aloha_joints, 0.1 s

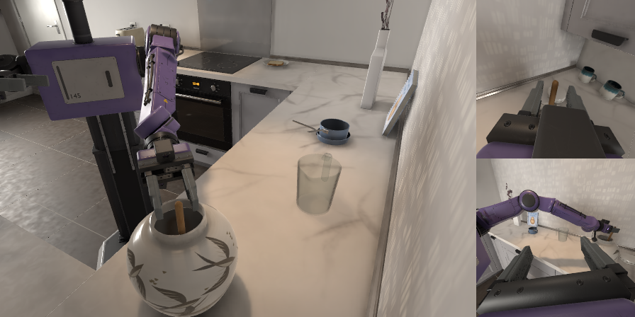R joints 67 82 127 136 148 33 -78, 397 -83 1289, 21 97 -7, 96 -20 21, 94. L joints 117 2 14 52 32 20 -52, 857 210 1193, 97 5 -22, 5 -100 0, 47. Torso joints 827. Camera 1238 206 1509, -81 24 -53, 29 96 -2
[2.043, 0.039, 0.245, 0.915, 0.554, 0.342, -0.909, 0.50, 1.163, 1.440, 2.211, 2.375, 2.581, 0.579, -1.353, 1.00, 0.827]

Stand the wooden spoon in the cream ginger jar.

[2.051, 0.042, 0.247, 0.927, 0.546, 0.346, -0.906, 0.60, 1.163, 1.440, 2.211, 2.375, 2.581, 0.579, -1.352, 1.00, 0.827]
